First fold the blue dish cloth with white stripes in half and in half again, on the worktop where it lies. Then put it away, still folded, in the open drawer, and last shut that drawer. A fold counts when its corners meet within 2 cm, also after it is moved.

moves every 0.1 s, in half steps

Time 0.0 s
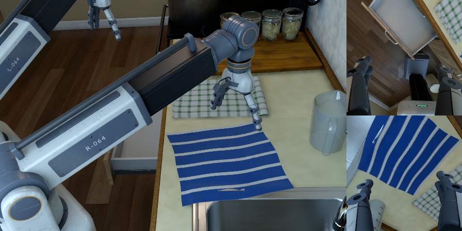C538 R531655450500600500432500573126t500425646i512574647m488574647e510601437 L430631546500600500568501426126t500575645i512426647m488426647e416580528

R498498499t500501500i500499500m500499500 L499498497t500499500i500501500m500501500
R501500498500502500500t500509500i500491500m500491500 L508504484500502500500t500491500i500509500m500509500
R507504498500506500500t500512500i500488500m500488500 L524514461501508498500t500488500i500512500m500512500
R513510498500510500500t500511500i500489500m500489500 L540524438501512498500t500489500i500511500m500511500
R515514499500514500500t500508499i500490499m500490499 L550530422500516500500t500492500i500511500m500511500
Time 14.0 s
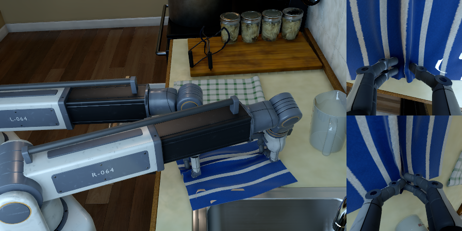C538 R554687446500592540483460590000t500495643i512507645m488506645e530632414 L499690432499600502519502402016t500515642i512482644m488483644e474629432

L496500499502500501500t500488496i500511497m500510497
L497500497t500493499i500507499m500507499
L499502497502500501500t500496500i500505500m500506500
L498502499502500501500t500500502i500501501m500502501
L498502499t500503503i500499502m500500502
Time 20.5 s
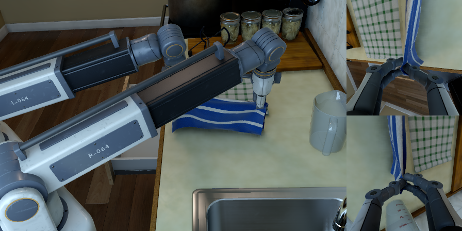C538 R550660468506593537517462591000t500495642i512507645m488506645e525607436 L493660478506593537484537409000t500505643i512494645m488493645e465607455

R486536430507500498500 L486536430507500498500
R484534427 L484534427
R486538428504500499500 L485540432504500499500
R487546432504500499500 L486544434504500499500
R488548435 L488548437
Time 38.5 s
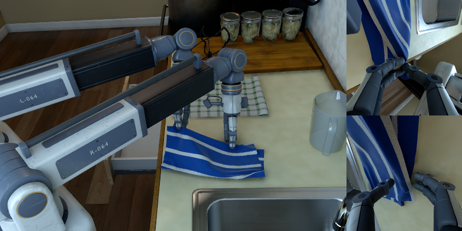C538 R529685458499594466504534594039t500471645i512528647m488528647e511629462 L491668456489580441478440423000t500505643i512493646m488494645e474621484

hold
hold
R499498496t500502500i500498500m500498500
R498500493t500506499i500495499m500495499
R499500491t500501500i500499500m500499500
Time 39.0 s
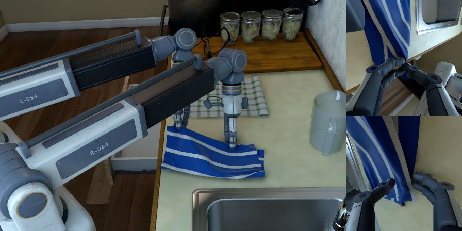C538 R530685457499594466504534594034t500474645i512525646m488525646e511629462 L491668456489580440478440423000t500505643i512493646m488494645e474621484

R498500493t500505499i500496499m500496499
R498500493t500502500i500497500m500498500
R498500493t500504500i500496500m500496500
R498498493t500503501i500496501m500496501
R498498493t500503501i500496501
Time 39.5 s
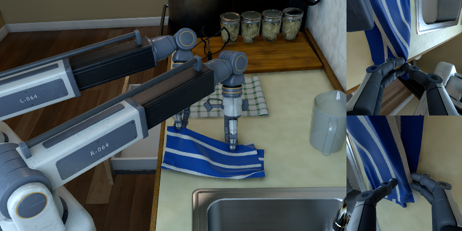C538 R530686455499594466504534594026t500478645i512521647m488521647e511630460 L491668456489580440478440423000t500505643i512493646m488494645e474621484

R498500493t500504500i500495500m500496500
R498500493t500505500i500494500m500495500
R496498492t500505500i500494500m500495500
R496498492t500505500i500494500m500495500
R498498493t500505500i500494500m500495500
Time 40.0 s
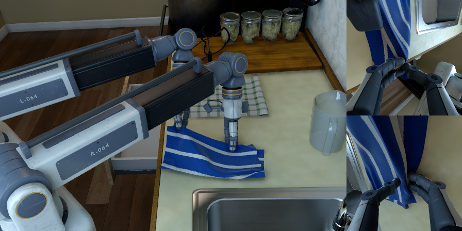C538 R529686454499594466504534594013t500484646i512514647m488516647e510630459 L491668456489580440478440423000t500505643i512493646m488494645e474621484

R498500493t500505500i500494500m500495500
R497500495t500505500i500494500m500495500
R497500495t500505500i500494500m500495500
Rt500505500i500494500m500494500
Rt500505500i500493499m500494500
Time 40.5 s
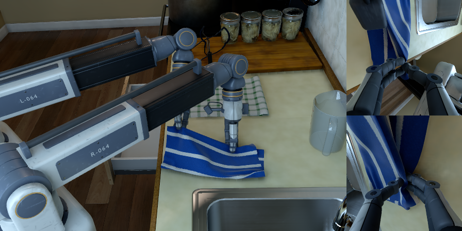C538 R530687453499594466504534594000t500491646i512506648m488509647e510631458 L491668456489580440478440423000t500505643i512493646m488494645e474621484

Rt500506499m500494499
Rt500502499m500493499
Rt500505498i500496498m500496498
Rt500510495i500492496m500492496
Rt500516493i500488495m500489495
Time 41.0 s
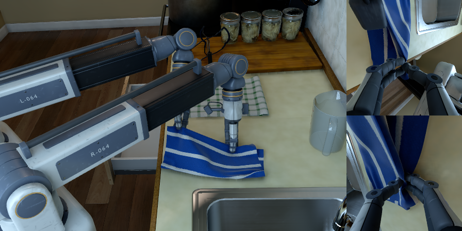C538 R530687453499594466504534594000t500491646i512504647m488507647e510631458 L491668456489580440478440423000t500505643i512493646m488494645e474621484

Rt500518492i500487494m500487494
hold
hold
hold
R503482484504506501500 L498494489505494497500
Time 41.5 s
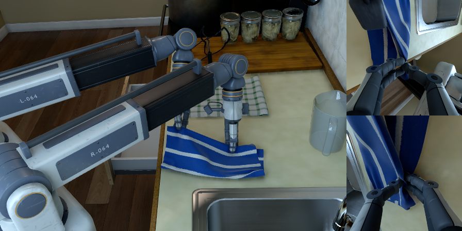C538 R530687453498594466504534594000t500492647i512504648m488507647e510631458 L491668456489580441479440423000t500505643i512493646m488494645e474621484

R508468471507510504500 L497492478510488495500
R513458462511514506500 L494490468515484492500
R513458462511516506500 L493490470515486492500
R511458461510518508500 L492488474519492494500
R509458461510516508500 L493488477521498494500
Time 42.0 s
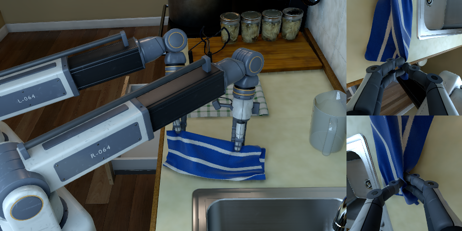C538 R532678445491596474514527595000t500492647i512504648m488507647e517622447 L490666450499586450484450415000t500505643i512493646m488494645e467616474

R507458460511510504500 L493488477523500495500
R503458459513506500500 L492486474525500496500
R499458458511502499500 L490484473525500496500
R497460459511500499500 L490484473523500495500
R496462461509500499500 L492484474523500495500
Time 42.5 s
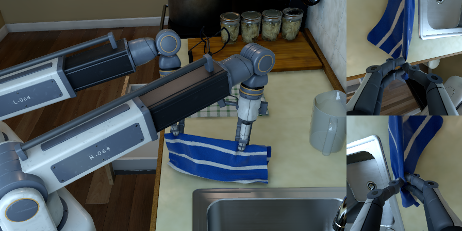C538 R533669435488598484518518597000t500492646i512504648m488507647e518613433 L489663444503595468482469407000t500505643i512493646m488494645e462610460

R495466465509500499500 L491486476522500497500
R497478478505500497500 L492490485
R499490491 L496494494504500499500
hold
hold
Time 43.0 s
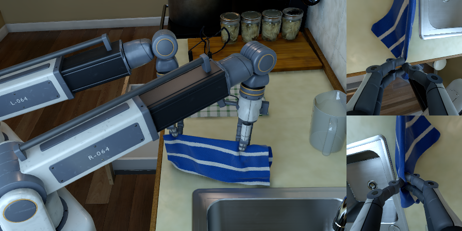C538 R533665430489599488519514597000t500492646i512504648m488506647e517610427 L488662441504597478481479404000t500505643i512493646m488494645e461607452

hold
hold
hold
hold
hold
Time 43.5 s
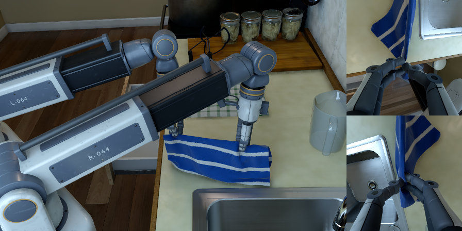C538 R533665430489599488519514597000t500492646i512504648m488506647e517610427 L488662441504597478481479404000t500505643i512493646m488494645e461607452

hold
hold
hold
hold
hold
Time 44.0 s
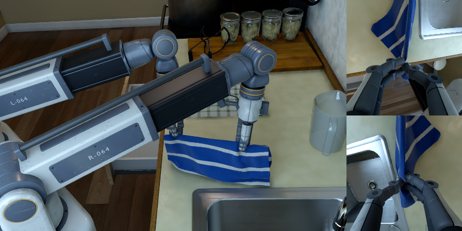C538 R533665430489599488519514597000t500492646i512504648m488506647e517610427 L488662441504597478481479404000t500505643i512493646m488494645e461607452

R504508514 L503504509491500501500
R508518528497500501500 L508510520482500502500
R511526537 L511514529477500505500
R513526538496500501500 L513514530475502504500
R513528536 L514514528475500504500
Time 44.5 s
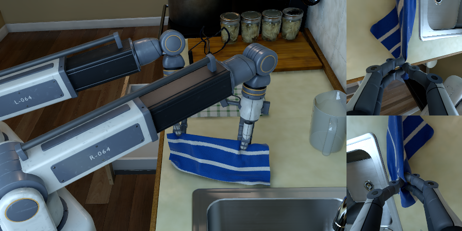C538 R535670437488598486519516597000t500492646i512504648m488506647e520614434 L491665446501593462482463409000t500505643i512493646m488494645e465611463

R516530535496500501500 L516516529476500502500
R514532532494500498500 L516516527478500503500
R517534531492500497500 L520518528480500504500
R518534527493500496500 L524520529480500504500
R519534525493498496500 L526522530480500504500
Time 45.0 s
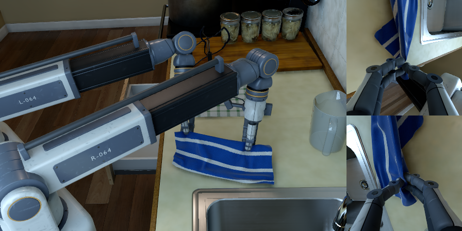C538 R540679445490597480519522596000t500492646i512504648m488506647e524621444 L497670453498584446484446417000t500505643i512493646m488494645e473620477

R518532523495498496500 L526522528482500502500
R514528520495498496500t500516492 L521518524485500501500
R508516513t500507495i500495496m500496497 L512510515491500501500
R502502507t500491498i500511499m500510499
R499494504t500480499i500522499m500520499
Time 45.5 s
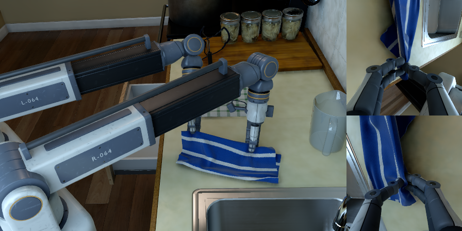C538 R543684449492597477518524595003t500489645i512508646m488510646e527627449 L501674457496579438485439422000t500505643i512493646m488494645e479626486

R499494504t500478500i500524500m500522500
R500496506t500485501i500517500m500515501
R500496506t500494500i500507500
R499494504t500499500m500502500
R499494504
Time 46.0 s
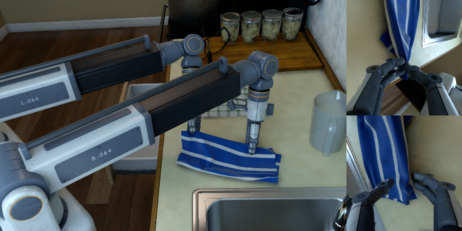C538 R544684450492597477518524595040t500471645i512528647m488528647e527626451 L501674457496579439485439422000t500505643i512493646m488494645e479626486

R499494504
R498494506
R498494506
R499494504
R499494504
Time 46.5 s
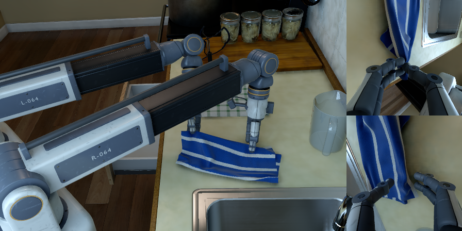C538 R544683452492597477518524595040t500471645i512528647m488528646e527626452 L501674457496579439485439422000t500505643i512493646m488494645e479626486

R499494504
hold
hold
hold
hold
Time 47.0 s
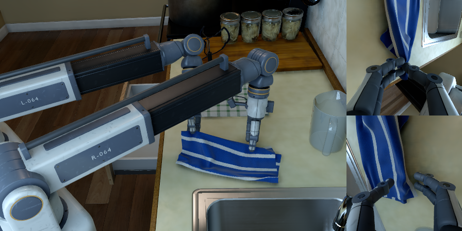C538 R544683452492597477518524595040t500471645i512528647m488528646e528626453 L501674457496579439485439422000t500505643i512493646m488494645e479626486

hold
L499496497
hold
hold
hold
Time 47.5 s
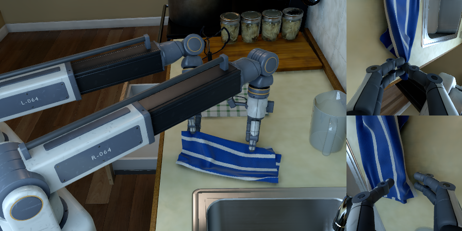C538 R544683452492597477518524595040t500471645i512528647m488528646e528626453 L501673456496579439485439422000t500505643i512493646m488494645e479626486

R495502496508498496500
R490506492517494493500
R487510489522492492500
R488508492520492492500
R493506496513496494500
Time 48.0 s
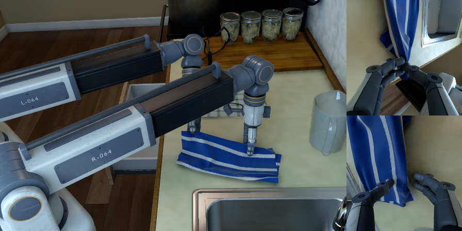C538 R542685451498599490514510598040t500471645i512528647m488528646e522626445 L501673456496579439485439422000t500505643i512493646m488494645e479626486

hold
hold
Rt500504500i500496500m500496500
Rt500505500i500495500m500495500
Rt500505500i500495500
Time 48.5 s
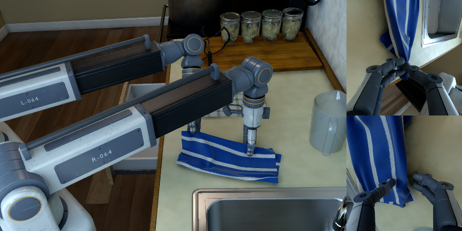C538 R542686451498600491514509599033t500474645i512524647m488525646e521627443 L501673456496579439485439422000t500505643i512493646m488494645e479626486

Rt500505500i500495500m500495500
Rt500505500i500495500m500495500
Rt500505500i500495500m500495500
Rt500505500i500495500m500495500
Rt500505500i500495500m500495500
